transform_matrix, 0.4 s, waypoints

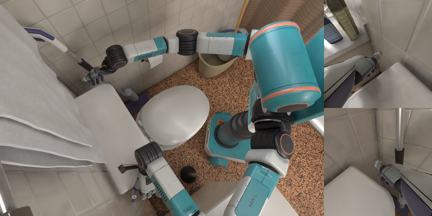R 801 43 359, 7 63 -77, 86 -43 -28, 0, tips 64 96 80, 24 89 110, 4 92 116, -14 87 111, -33 76 96. L 518 403 353, 44 1 -90, 54 -80 26, 0, tips 65 -96 79, 23 -89 109, 4 -92 116, -13 -87 111, -32 -77 96. Camera 426 351 1177, 6 -32 -95, -98 -20 0
right matrix: 0.509 0.858 0.070 0.801 0.643 -0.433 0.631 0.043 0.572 -0.277 -0.773 0.359; gripper: 0.000; thumb: 0.064 0.096 0.080; index: 0.024 0.089 0.110; middle: 0.004 0.092 0.116; ring: -0.014 0.087 0.111; little: -0.033 0.076 0.096
left matrix: 0.718 0.538 0.442 0.518 0.598 -0.802 0.006 0.403 0.357 0.260 -0.897 0.353; gripper: 0.000; thumb: 0.065 -0.096 0.079; index: 0.023 -0.089 0.109; middle: 0.004 -0.092 0.116; ring: -0.013 -0.087 0.111; little: -0.032 -0.077 0.096

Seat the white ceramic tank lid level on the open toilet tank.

right matrix: 0.468 0.876 0.114 0.766 0.605 -0.412 0.681 0.004 0.644 -0.249 -0.723 0.412; little: -0.033 0.077 0.096
left matrix: 0.687 0.529 0.498 0.479 0.580 -0.812 0.062 0.369 0.437 0.246 -0.865 0.406; thumb: 0.064 -0.095 0.080; index: 0.023 -0.088 0.109; middle: 0.005 -0.092 0.116; ring: -0.013 -0.086 0.111
